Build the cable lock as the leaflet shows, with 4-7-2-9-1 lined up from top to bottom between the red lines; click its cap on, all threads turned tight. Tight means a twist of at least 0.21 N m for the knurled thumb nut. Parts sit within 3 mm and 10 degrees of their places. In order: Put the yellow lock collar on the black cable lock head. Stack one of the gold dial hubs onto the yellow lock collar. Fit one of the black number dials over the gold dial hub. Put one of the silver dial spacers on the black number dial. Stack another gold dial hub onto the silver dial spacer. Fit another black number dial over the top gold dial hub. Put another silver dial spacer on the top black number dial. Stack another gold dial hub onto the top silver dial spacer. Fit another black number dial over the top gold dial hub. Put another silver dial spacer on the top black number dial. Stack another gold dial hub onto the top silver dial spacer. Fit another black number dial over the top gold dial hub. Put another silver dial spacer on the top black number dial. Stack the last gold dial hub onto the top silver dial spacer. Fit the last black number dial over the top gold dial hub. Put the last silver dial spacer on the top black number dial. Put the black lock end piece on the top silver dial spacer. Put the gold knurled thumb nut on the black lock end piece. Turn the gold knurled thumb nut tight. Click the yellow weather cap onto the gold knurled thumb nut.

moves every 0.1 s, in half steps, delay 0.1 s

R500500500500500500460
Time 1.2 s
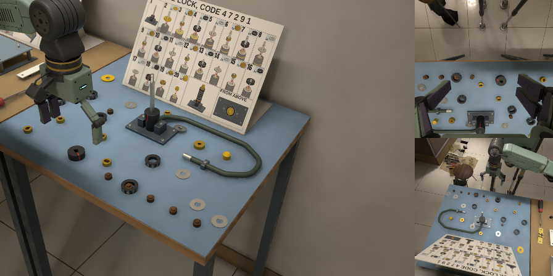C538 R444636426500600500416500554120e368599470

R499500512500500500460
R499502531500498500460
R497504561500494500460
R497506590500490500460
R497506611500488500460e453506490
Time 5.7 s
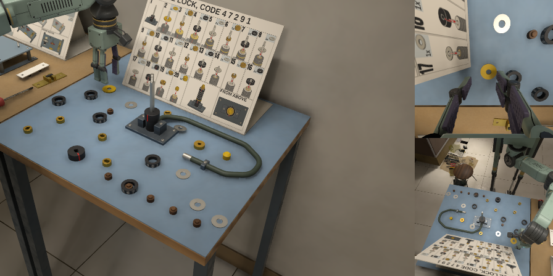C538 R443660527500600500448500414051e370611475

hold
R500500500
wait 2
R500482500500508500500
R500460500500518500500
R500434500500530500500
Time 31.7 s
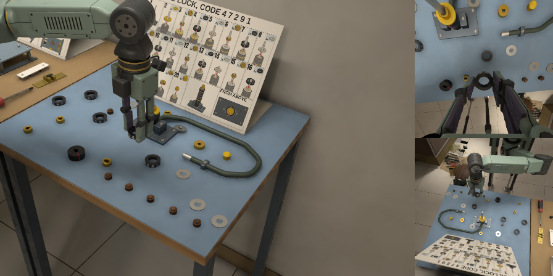C538 R475637440500600500588499452036e387596450

R507452553500408500500e508470484
R507450553500408500500e512480489
R509450554502408501500e518486491
R509456562502408501500e522478486
R511466570502410501500
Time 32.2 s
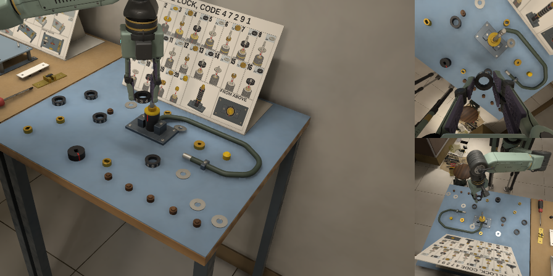C538 R477624456500600499593500537036e391590447

R512476576503418499500
R511484573503430499500
R508494559501448498500
R507500546501468498500
R505504535502486501500
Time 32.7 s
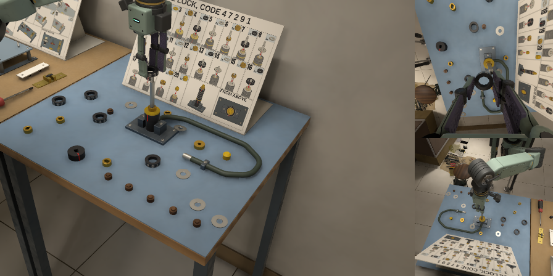C538 R479620473500600500557500582036e398588444

R503504521502496501500
hold
hold
hold
hold
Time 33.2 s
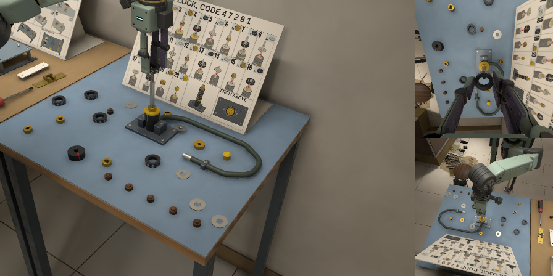C538 R480621476500600500556500583036e400588444

hold
R500518500
R500540500
R501560503
R500572500
R501576498
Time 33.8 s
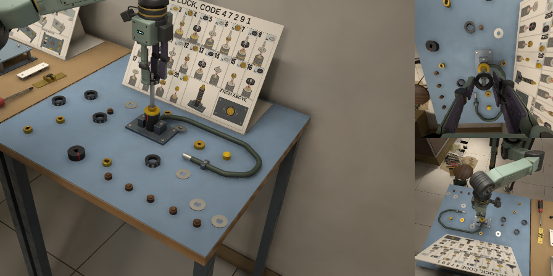C538 R480633476500600500556500583036e397592447

R500572500
R500560500
R500546500
R500532500
R500526500
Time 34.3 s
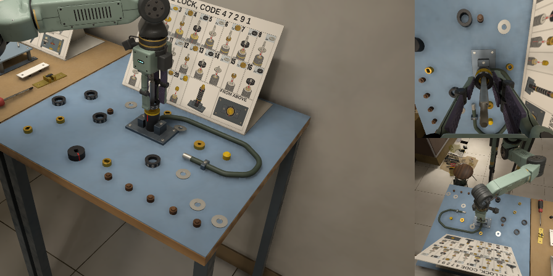C538 R480648476500600500556500583036e394598450

R500514500
R500504500
hold
hold
R500502500500502500511
hold
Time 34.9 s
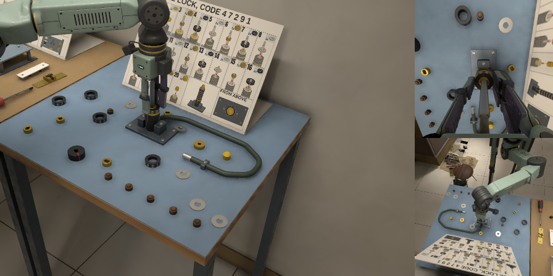C538 R480649476500600500557500582037e393599451

hold
hold
hold
hold
R500490500
R500474500
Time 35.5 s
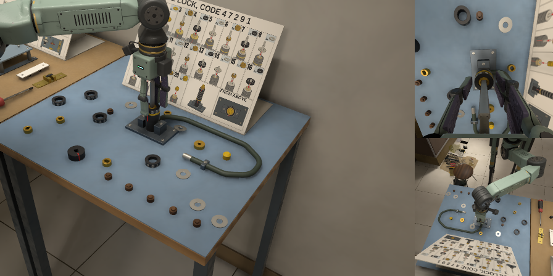C538 R480650476500600500557500582048e393599451

R500456500500506500500
R500440500500514500500
R500424500500526500500
R500408500500536500500
R504412493500538500500
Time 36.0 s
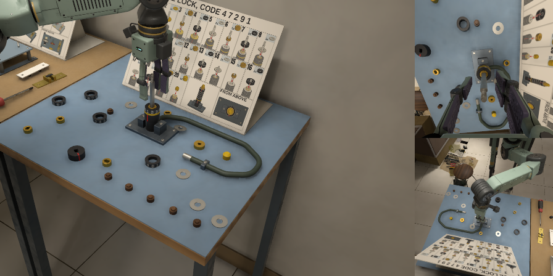C538 R480634476500600500568500573048e397592447

R510434482500534500500
R519468462498534499500
R531500439497540498500
R542524417494550498500
R550542401489564498500
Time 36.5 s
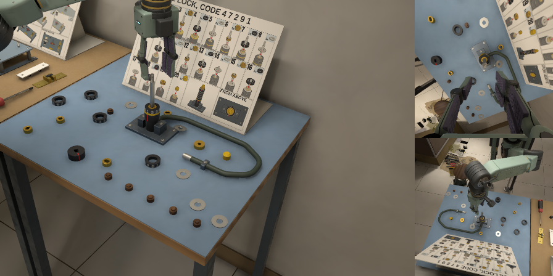C538 R485623465502600498590499544048e402591445

R553550393487572498500
R554552392487572498500
R555552390486574500500e565548500
R553552389484574502500
R553552389485572504500
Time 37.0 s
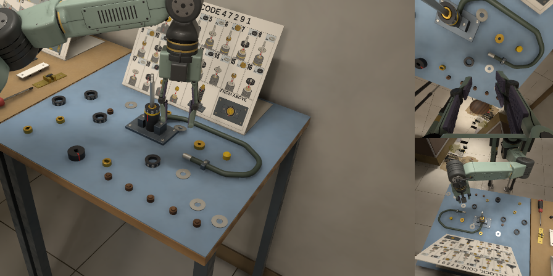C538 R500637436496599486597500477048e417602446

R552552391487568505500
R553552393488562507500
R552554395490558508500e589520444
R543550411493546507500e571508444
R533546430495534504500e555516458
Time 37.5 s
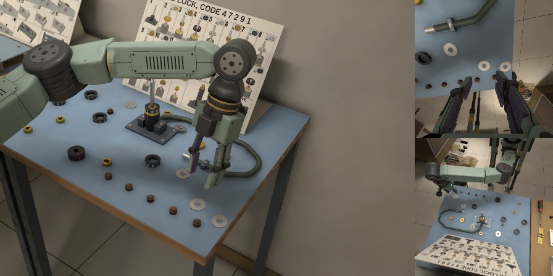C538 R514651407480596482567500426048e441609433

R521538459497520501500
R512534479
R504520493500502500500
R501508498500500500500
hold
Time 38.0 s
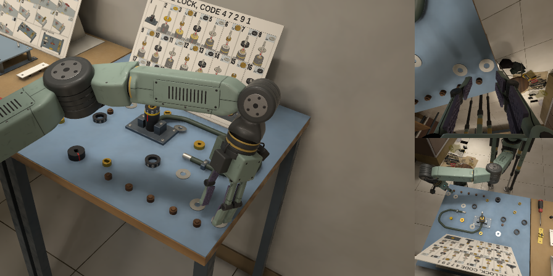C538 R518660398475596484556500417048e446613429

hold
R500500500
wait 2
R500508500500500500460
R500514500500500500460
R499516502500498500460
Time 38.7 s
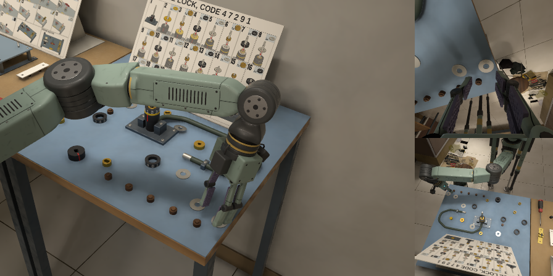C538 R518661398476596483556500417046e446614430

R499516502500498500460
R500516500500500500463
R501516498
R500516500
R500514500
